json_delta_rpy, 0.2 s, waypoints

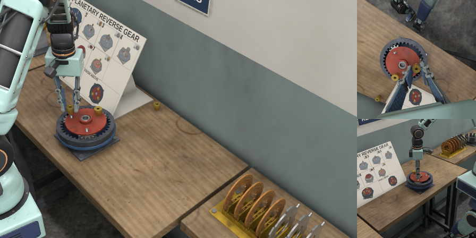R 327 279 124, 0 0 -100, -82 57 0, 25. Base. Camera -28 -714 934, 48 61 -64, 82 -57 7

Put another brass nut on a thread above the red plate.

{"arm": {"position": {"x": 0.1, "y": -2.0, "z": -2.0}, "rotation": {"roll": 0.0, "pitch": 0.0, "yaw": -0.1}, "grip": 0.11}}
